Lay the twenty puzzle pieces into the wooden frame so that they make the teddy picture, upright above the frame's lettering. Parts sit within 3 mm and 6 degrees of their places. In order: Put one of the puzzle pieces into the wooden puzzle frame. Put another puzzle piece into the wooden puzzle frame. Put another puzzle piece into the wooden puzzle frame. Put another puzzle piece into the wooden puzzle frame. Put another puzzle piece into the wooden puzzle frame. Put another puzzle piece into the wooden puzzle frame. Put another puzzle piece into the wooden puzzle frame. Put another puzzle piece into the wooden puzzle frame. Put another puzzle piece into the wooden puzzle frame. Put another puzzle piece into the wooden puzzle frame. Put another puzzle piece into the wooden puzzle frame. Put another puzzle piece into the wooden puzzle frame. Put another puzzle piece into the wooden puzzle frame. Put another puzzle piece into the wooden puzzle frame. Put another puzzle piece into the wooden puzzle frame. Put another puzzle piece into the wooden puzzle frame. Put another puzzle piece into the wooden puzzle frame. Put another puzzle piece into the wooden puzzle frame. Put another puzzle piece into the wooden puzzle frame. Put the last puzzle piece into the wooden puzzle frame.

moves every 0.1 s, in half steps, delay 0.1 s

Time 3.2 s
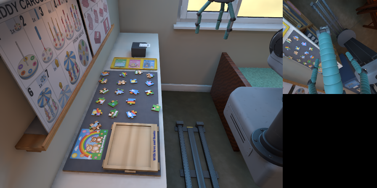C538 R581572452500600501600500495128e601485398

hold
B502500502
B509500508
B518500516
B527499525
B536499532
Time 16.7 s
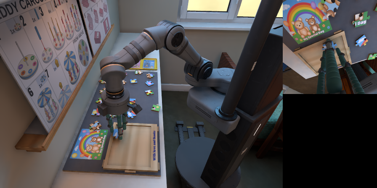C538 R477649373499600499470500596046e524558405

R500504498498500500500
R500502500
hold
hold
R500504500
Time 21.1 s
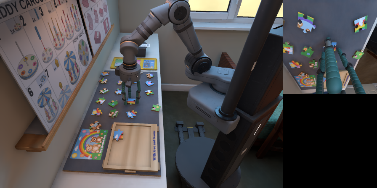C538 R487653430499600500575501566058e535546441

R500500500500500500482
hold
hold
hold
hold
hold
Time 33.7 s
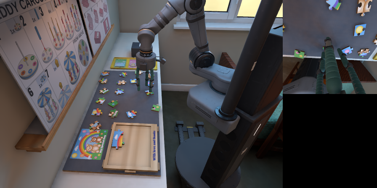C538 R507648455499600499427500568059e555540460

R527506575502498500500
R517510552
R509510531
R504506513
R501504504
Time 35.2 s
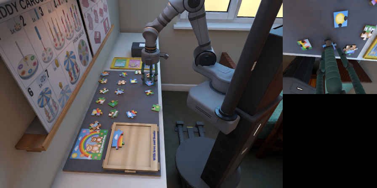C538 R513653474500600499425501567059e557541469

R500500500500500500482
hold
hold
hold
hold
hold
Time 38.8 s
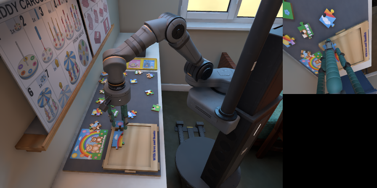C538 R477647383500600499598500522046e526553411

R497506494
hold
hold
R500500502
hold
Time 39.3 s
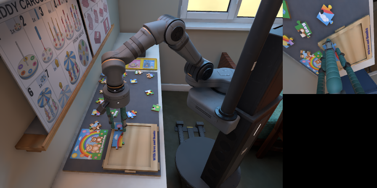C538 R477648382500600499598500519046e525555410

hold
R500502500500500502500
R498504500501500504500
hold
hold
hold
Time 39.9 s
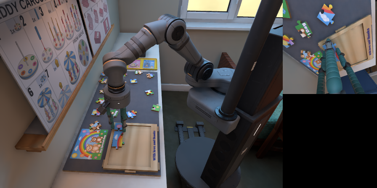C538 R477649382498600500598502519046e526554410

R502500500502500502500
hold
R502502500
R500506500
hold
hold
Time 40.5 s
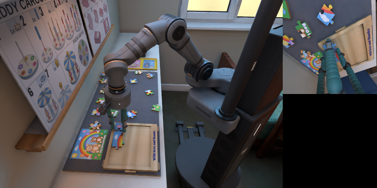C538 R477650382498600501598502519046e526554409

hold
R500502500
R500504500500500500510
hold
hold
hold
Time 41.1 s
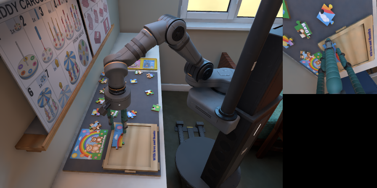C538 R477650382498600501598502519053e526554409

hold
hold
R500496500500500500503
R500492502
R503490508500496500500
R509490517500490500500
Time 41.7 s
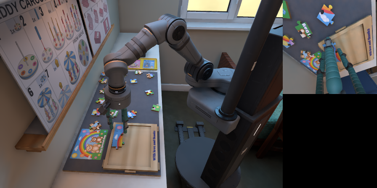C538 R477649382497600501598502519059e526554409

R518492535500480500500
R527496552500472498500
R534498567500466498500
R536500571500464498500
R533504563500468498500
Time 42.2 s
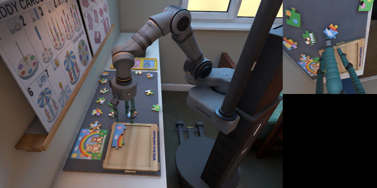C538 R483648395498600500591502542059e531549418

R527508550500472498500
R518510533500480498500
R512510520502490498500
R506510509
hold
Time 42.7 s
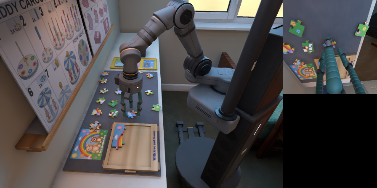C538 R489650406499600500581501559059e535546427

R500502500500500500500
hold
hold
R500506500
R500510500
R500510500
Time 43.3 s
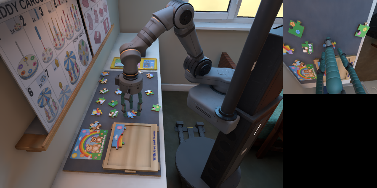C538 R489651406499600500581501559059e535546427

R500508500
hold
R500502500
R500500500500500500482
hold
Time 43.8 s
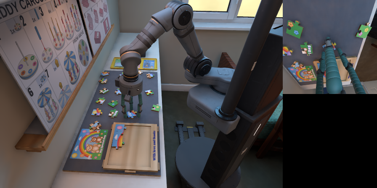C538 R489653406499600500581501559059e534546427

hold
hold
hold
hold
hold
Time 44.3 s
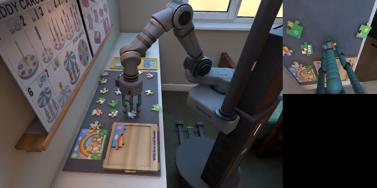C538 R489653406499600500581501559046e534546427

R500494500500500500490
R500488500
R500482500
R500480500
R500488500
hold
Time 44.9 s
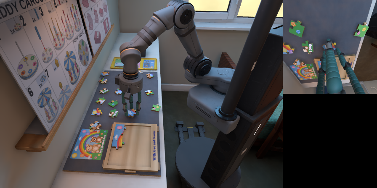C538 R489649406499600500581501559046e536545427

R500500500
hold
R500498498
R496496489500502500500
R494494475500506500500
R487492449500512500500
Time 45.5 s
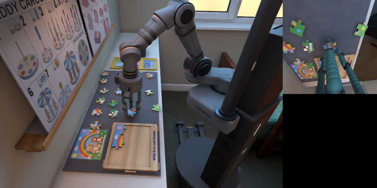C538 R489648405499600500581501558046e536545427

R481492424500518500500
R474494405500522500500
R472498393500526502500
R471500389500528502500
R471500389498526502500
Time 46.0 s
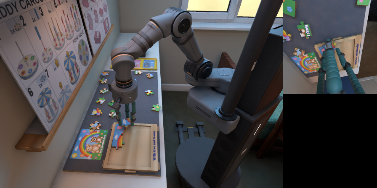C538 R483647384499600500590500543046e530551412

R472500395498524502500
R476500405498522502500
R481502424498518502500
R484506444498514502500
R488508467
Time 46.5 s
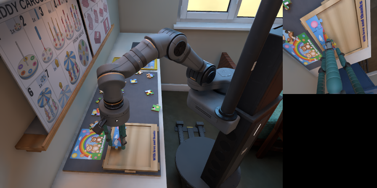C538 R477647357499600500598501522046e524562392

R495508483498504500500
R499506494
hold
hold
hold
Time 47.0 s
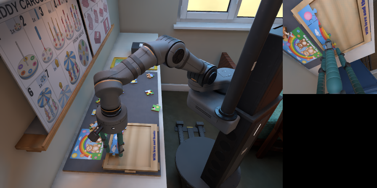C538 R476649352499600499598502518046e523565388

R500502500500496500500
R502502500500492500500
R502502502500492502500
R502502502500494502500
R502500500500496500500
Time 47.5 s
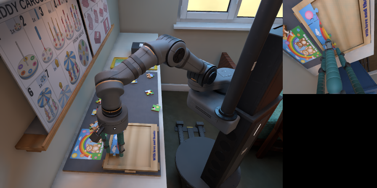C538 R476649352498600499597502522046e523565389

R500500500500498500500
hold
R500500500
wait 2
R500500498502500500500
R500502498
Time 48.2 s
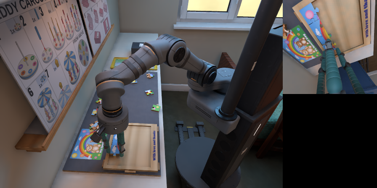C538 R476649352498600499597503524046e524565389

R500506498
R500504500
hold
hold
hold
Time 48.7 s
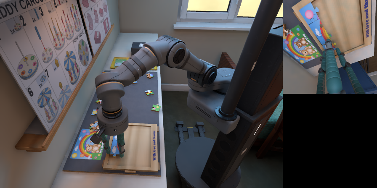C538 R476650352498600500597502524046e523565388

R498500500500502500500
R496500501500506500500
R496500501500508500500
R498500500500506500500
R498500500
hold
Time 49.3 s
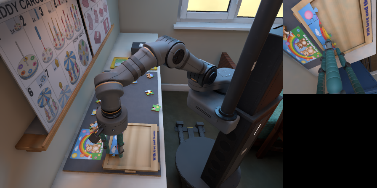C538 R476650352498600500598502519046e523566388

hold
hold
R500502500
R500506500500500500510
hold
hold
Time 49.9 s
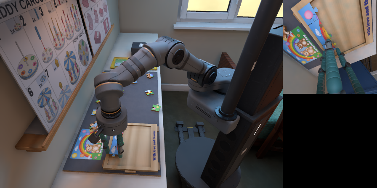C538 R475650352498600500598502519048e523566388

hold
hold
hold
R500496500500500500503
R500490502
R502488512500498500500
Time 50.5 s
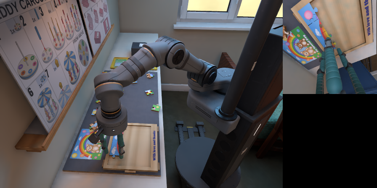C538 R476650352498600500598502519059e523566388

R502490526500496500500
R505492554500490500500
R510496582500484500500
R511498602500482500500
R513498613500480498500
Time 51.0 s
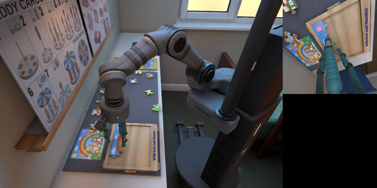C538 R477648366497600500596503528059e525559397

R514498617500478498500
R514500617500478498500
R514500615502478498500
R514500617502478498500
R514500615502480498500
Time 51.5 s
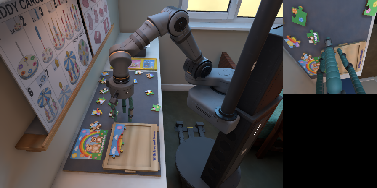C538 R480648398498600500588502548059e529550419

R514500617502480500500
R512500616500478500500
R514500615500478498500
R514500617502478498500
R512500618502478500500
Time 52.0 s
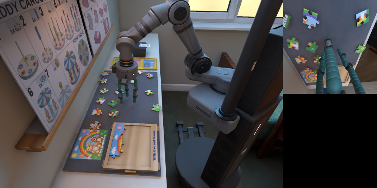C538 R483648430498600499576502564059e535546439

R512500618502480500500
R514500615502480500500
R513500613500478500500
R513500611500478500500
R510504598502482500500
